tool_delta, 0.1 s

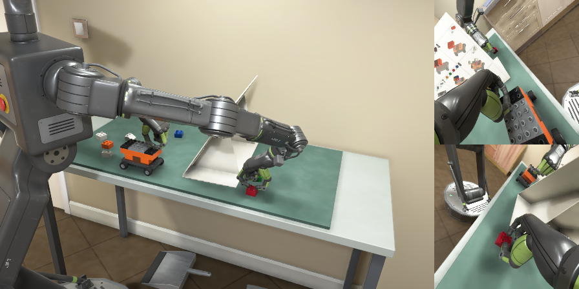R 140 666 1001, 0 100 -1, -93 0 37, 7, tips 18 32 106, 18 63 107, 7 45 63, -10 42 56, -22 42 51. L -188 600 1127, -1 100 -1, -91 0 41, 0, tips 17 -40 105, 20 -51 106, 6 -44 66, -9 -40 59, -21 -39 53. Base. Camera 693, 2 45 89, 100 -4 0

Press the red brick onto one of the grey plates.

R504505484500500500493t501507497i501494497m500500500r500500500l500500500 L489506489500499497503t500508501i498489501m500499505r500500504l500500504 B500500500
